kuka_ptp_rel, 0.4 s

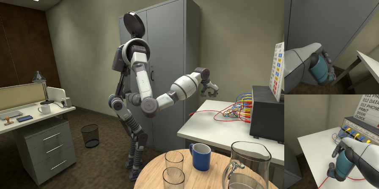R joints 10 38 27 121 50 -83 29, 536 -478 915, 3 36 -93, 94 -33 -10, 11, tips 24 36 133, 26 81 135, 9 54 93. L joints 19 21 -80 117 -64 -87 154, 345 -118 756, 68 -54 -49, -61 -79 1, 5, tips 24 -40 133, 26 -77 135, 8 -54 93. Torso joints 493. Base. Camera -305 -1346 1251, 30 92 -24, 94 -33 -7

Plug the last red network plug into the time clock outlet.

R: PTP_REL {A1 -2.88, A2 4.81, A3 -4.57, A4 -1.04, A5 7.64, A6 0.23, A7 -17.00}
R: GRIP(11.0)
